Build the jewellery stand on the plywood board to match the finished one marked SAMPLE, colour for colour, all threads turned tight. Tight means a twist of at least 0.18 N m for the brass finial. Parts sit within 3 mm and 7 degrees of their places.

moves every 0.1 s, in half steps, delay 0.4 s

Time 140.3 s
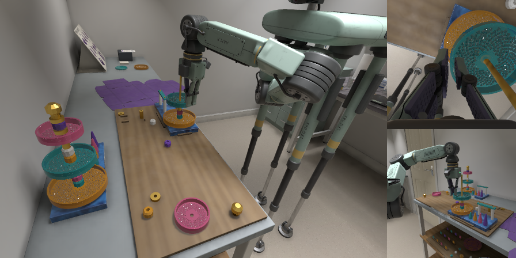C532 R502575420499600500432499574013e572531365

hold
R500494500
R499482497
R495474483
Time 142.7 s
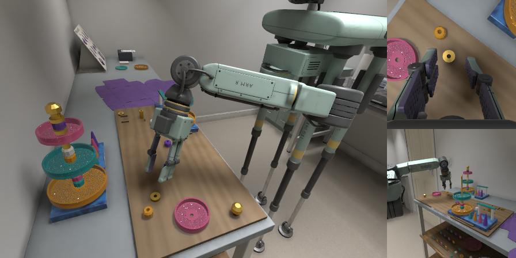C532 R484589338476588460414500551040e588545358

hold
R498500499
hold
hold
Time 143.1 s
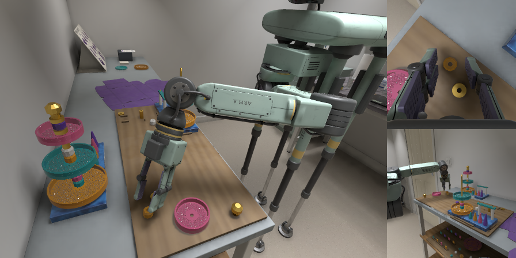C532 R481595324475587457413500550040e586550357

hold
R500510500
R502518501
R501528503
R501530503
R500524500
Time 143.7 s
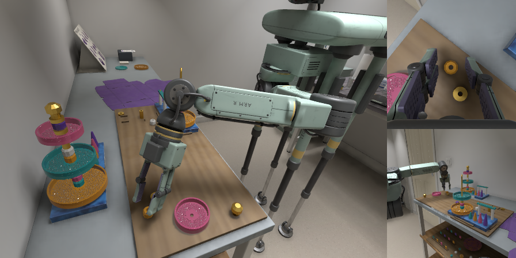C532 R481595324475587457413500550040e586550357

R501514498500498500500
R500506500
hold
hold
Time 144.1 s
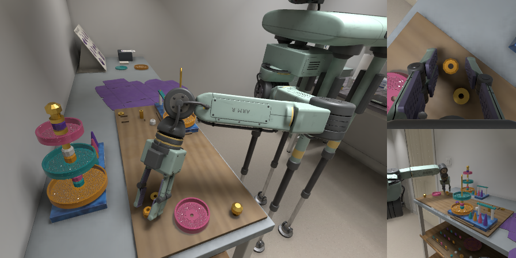C532 R481600324475587457413500550040e586552356

hold
hold
R500500500500500500472
hold
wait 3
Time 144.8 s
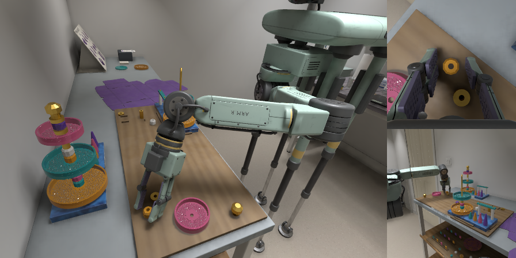C532 R481602324475587457413500549040e586553356

hold
hold
hold
R501494503
